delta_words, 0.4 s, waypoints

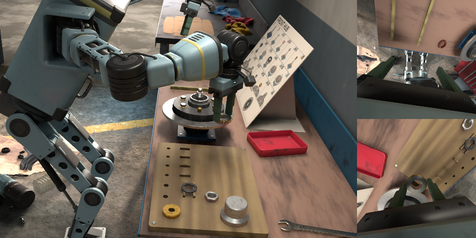R 168 519 1093, 0 100 -1, -64 0 -77, 53. L 57 444 1700, -24 93 -28, 6 -27 -96, 110. Base. Camera 654, 3 45 89, 100 -7 0

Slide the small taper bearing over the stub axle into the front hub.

R left 51 up 49 away 147 tipaway 1 close 10 L right 0 B500500500
